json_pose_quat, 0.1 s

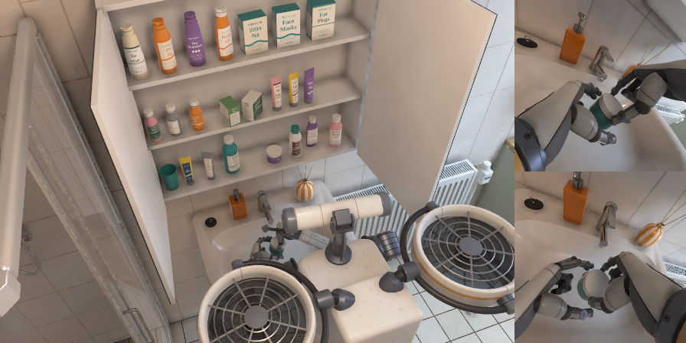R 410 66 1003, -3 23 -97, 96 -28 -10, 36, tips 15 13 124, 16 84 125, 6 45 63, -10 43 56, -22 42 51. L 406 85 976, 15 -90 -42, -99 -16 0, 86, tips 15 4 124, 23 -97 125, 6 -97 125, -10 -40 66, -21 -40 59. Camera -607 393 2531, 68 -17 -72, -30 -95 -6
{"right": {"position": [0.410, 0.066, 1.003], "rotation": [0.103, -0.798, -0.591, -0.056], "gripper": 0.036, "thumb": [0.015, 0.013, 0.124], "index": [0.016, 0.084, 0.125], "middle": [0.006, 0.045, 0.063], "ring": [-0.010, 0.043, 0.056], "little": [-0.022, 0.042, 0.051]}, "left": {"position": [0.406, 0.085, 0.976], "rotation": [0.349, 0.640, -0.547, 0.412], "gripper": 0.086, "thumb": [0.015, 0.004, 0.124], "index": [0.023, -0.097, 0.125], "middle": [0.006, -0.097, 0.125], "ring": [-0.010, -0.040, 0.066], "little": [-0.021, -0.040, 0.059]}}

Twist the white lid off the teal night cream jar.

{"right": {"rotation": [0.103, -0.797, -0.592, -0.056], "gripper": 0.021, "thumb": [0.019, 0.056, 0.111], "index": [0.021, 0.036, 0.109], "middle": [0.006, 0.045, 0.062], "ring": [-0.011, 0.043, 0.055]}, "left": {"position": [0.407, 0.082, 0.975], "gripper": 0.066, "thumb": [0.015, -0.008, 0.124], "index": [0.023, -0.084, 0.125], "middle": [0.006, -0.085, 0.125], "ring": [-0.010, -0.041, 0.066], "little": [-0.021, -0.039, 0.059]}}
